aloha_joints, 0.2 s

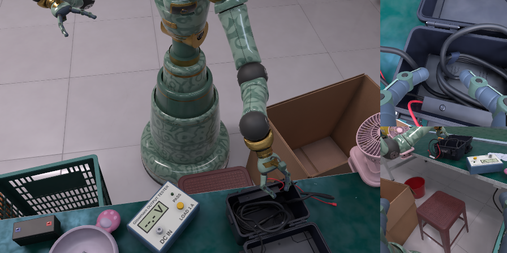R joints 28 40 -4 118 113 -76 48, 352 -99 271, 5 97 -24, 100 -6 -3, 83, tips 0 -50 96, 0 49 97. L joints 25 39 22 81 -3 -81 122, 388 574 123, 23 67 -71, 89 -44 -12, 24, tips 0 18 96, 0 -17 96. Torso joints 335. Camera 806 612 850, -49 -35 -80, -59 80 1
[0.435, 0.684, 0.385, 1.415, -0.049, -1.409, 2.125, 0.29, 0.000, 0.018, 0.096, 0.000, -0.017, 0.096, 0.488, 0.703, -0.076, 2.066, 1.973, -1.335, 0.838, 1.00, 0.000, -0.050, 0.096, 0.000, 0.049, 0.097, 0.335]

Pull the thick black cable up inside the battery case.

[0.490, 0.606, 0.472, 1.433, -0.138, -1.421, 2.020, 0.29, 0.000, 0.018, 0.096, 0.000, -0.017, 0.097, 0.505, 0.739, -0.090, 2.080, 2.000, -1.306, 0.847, 1.00, 0.000, -0.049, 0.096, 0.000, 0.049, 0.097, 0.326]
